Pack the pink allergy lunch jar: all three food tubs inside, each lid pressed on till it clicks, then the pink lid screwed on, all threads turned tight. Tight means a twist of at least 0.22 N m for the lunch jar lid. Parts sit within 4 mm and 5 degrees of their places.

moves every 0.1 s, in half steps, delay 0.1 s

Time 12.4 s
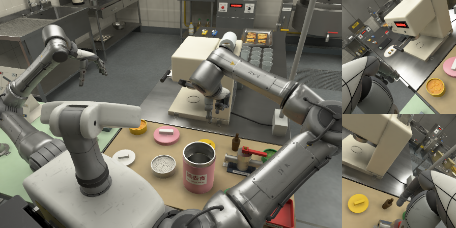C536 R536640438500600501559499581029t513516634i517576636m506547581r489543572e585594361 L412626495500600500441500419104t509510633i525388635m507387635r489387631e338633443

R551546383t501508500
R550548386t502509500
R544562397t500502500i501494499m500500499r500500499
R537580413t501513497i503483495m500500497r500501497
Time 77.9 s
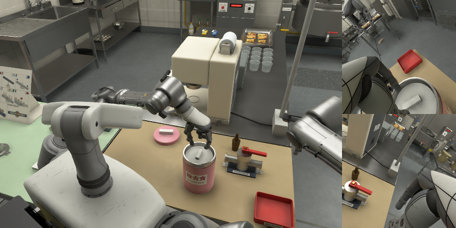C536 R593641397490599505545500589010t515532635i516570636m507547580r489544571e590589282 L520661426502600499407502536023t514476634i517422636m507453579r489457571e425644477

R445532513518504533500 L463512572500446502500
R443536511519506537500 L461518579500440502500
R443536511521506536500 L459518581500438502500
R443536513521506536500 L459520581502438501500
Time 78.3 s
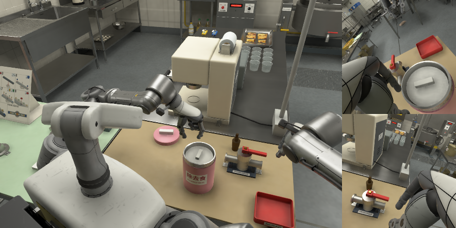C536 R582647400469594517548500588010t515532635i516570636m507547580r489544571e590592280 L514662440502600499400502502023t514476634i517422636m507453580r489457571e413644478

R443538513523506536500 L459520581502438501500
R443540513523506536500 L459520581502438501500
R443540513523506536500 L459518581502438501500
R449534510520504532500 L465516570502446501500
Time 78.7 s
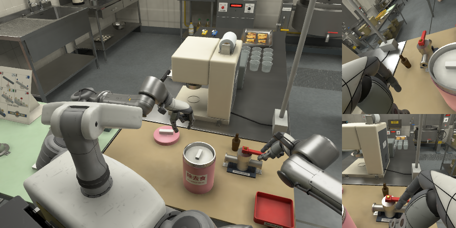C536 R570655404449580531552500585010t515532635i516570636m507547580r489544571e592597279 L506666456501600499409501459023t514476634i517422636m507453580r489457571e403646477

R456528506517504527500 L472514556500456502500
R462524505516502523500 L476512549500462502500
R464526506515502521500 L478510546502464501500
R464526506513502522500 L476510547502464501500
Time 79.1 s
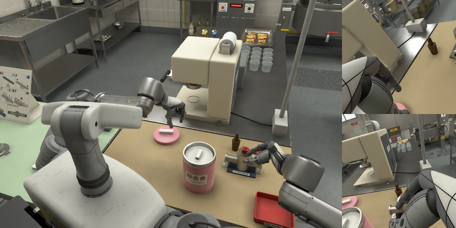C536 R560660406436564542554500584010t515532635i516570636m507547580r489544571e595607279 L500669469501600499428500431023t514476634i517422636m507453580r489457571e399647477

R463526507513504522500 L476510547502464501500
R463524509515504521500 L474512549500462500500
R457536510518504525500 L470518558500456500500
R451548511521504528500 L467524569500448502500
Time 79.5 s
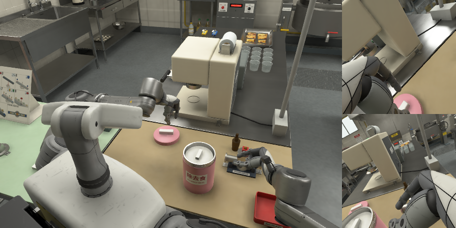C536 R553665408428551548556501583010t515532635i516570636m507547580r489544571e598625279 L495672479501600500448500415023t514476634i517422636m507453580r489457571e397648476

R455558510521506528500e477680499 L467544569500446502500
R465558508518506523500e465658498 L469566563502452501500
R475554506511502514500e463622498 L477582542502466501500
R482544504506500509500e469586497 L487584522502482501500
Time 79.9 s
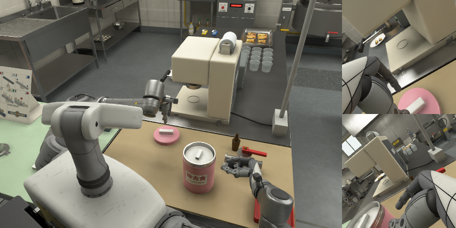C536 R545675410423531556559500581010t515532635i516570636m507547580r489544571e595658279 L489681493500600499481499402023t514476634i517422636m507453580r489457571e397652475

R490532500e480550501 L493570506
R496522499e488528501 L496550501500498500500
Re496512501 L498524499
R498502499
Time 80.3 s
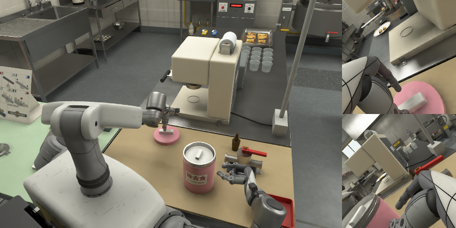C536 R542682411422526557559500581010t515532635i516570636m507547580r489544571e590670278 L487695496499600499489499401023t514476634i517422636m507453580r489457571e396659473

L500500498
hold
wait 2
R500498498
R501498498 L500496498
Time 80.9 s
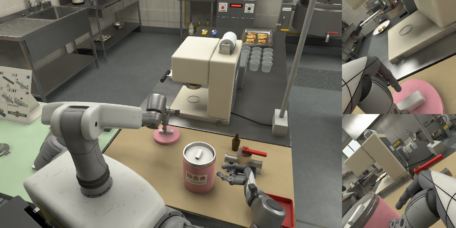C536 R542683411422526557559500581010t515532635i516570636m507547580r489544571e589671278 L487696496500600499489499401023t514476634i517422636m507453580r489457571e396660473

hold
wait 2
Rt500499500i500502500
Rt498487502i500518500m500500507r500500503
Rt494461499i500544494m498523532r499505522
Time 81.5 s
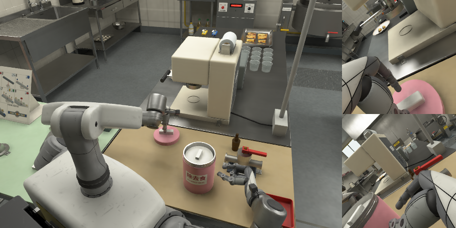C536 R543683411422526557559500581012t515531635i516571636m507547581r489544571e589671278 L487696496500600499489499401023t514476634i517422636m507453580r489457571e396660473

Rt492444489i505560482m498564540r497538547
Rt493448482i506549480m497583523r497584539
Rt496465481i505530483m500568502r499586515
Rt498483487i505513490m502534492r503556493
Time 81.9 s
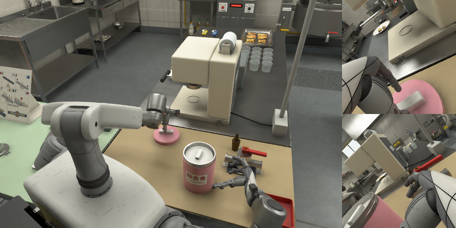C536 R543683411422526557559500581104t507474626i521634619m504617621r486601623e589671278 L487696496500600499489499401023t514476634i517422636m507453580r489457571e396660473

Rm503516494r503520492
Rr502511493
Rr500508495
R495500503m500501499 L498504499502500500500
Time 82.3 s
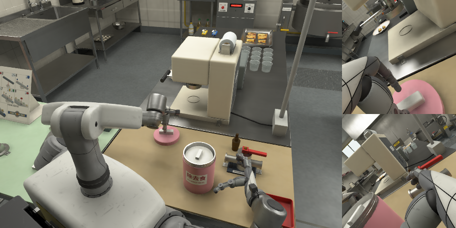C536 R543683411422526557559500581104t506461615i525642612m507642613r489640610e589671277 L487696496500600499489499401023t514476634i517422636m507453580r489457571e396660473

R487500507 L498512499
R475502516e502514528 L497524497
R464504523502502500500e503522538 L497532497
R454506531e502530551 L498530499
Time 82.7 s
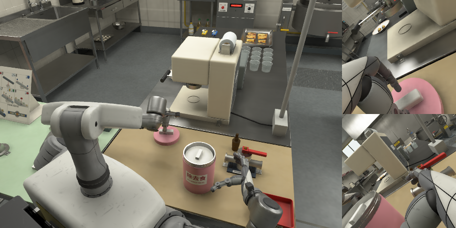C536 R539683413422526557559500581104t506461615i525642612m506642612r489643608e589672280 L487699496500600500489500401023t514476634i517422636m507453580r489457571e396661472

R448508535 L498522499
R448506535 L498508500
R455506529 L498502499
R468504520
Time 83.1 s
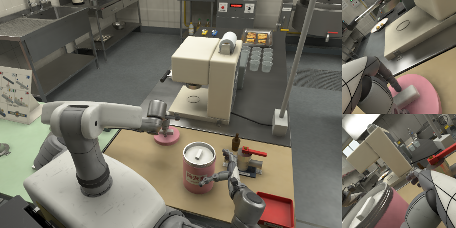C536 R530685420422525557559500580104t506461615i525642612m506642612r489643608e589679290 L487703496500600500489500401023t514476634i517422636m507453580r489457571e395664471

R480502513
R489500505
hold
hold
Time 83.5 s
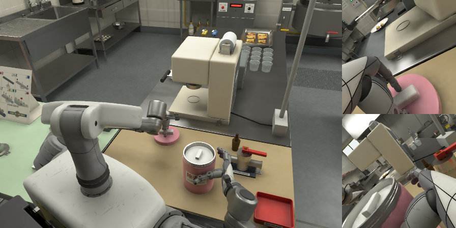C536 R526686423422526557559500580104t506461615i525642612m506642612r489643608e588683296 L487703496500600500489500401023t514476634i517422636m507453580r489457571e395664471

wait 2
Ri500499502m500499502r500498501 Lt500498500i499502500
Rt500503502i500496505m500495505r500495505 Lt501495500i500506500
Lt501495500
Rt500504502i500494505m500494505r500496505 Lt501495500i500506500
Rt501505503i500494505m500495504r500495505 Lt501496500i500506500
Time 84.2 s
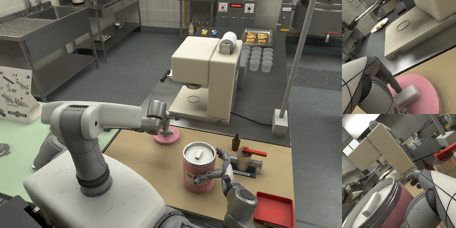C536 R526686423422526557559500580104t506463616i525639616m506639617r489639612e588683296 L487703496500600500489500401017t515472634i517426636m507453580r489457571e395664471

Rt500499500i500494505m500495505r500495505 Lt501496500i500506500
Ri500495504m500495504r500494505 Lt500496500i500507500
Rt500498499i500495504m500495504r500494505 Lt501496500i500502499
Ri500495504m500495504r500494504 Lt500496499i501507498
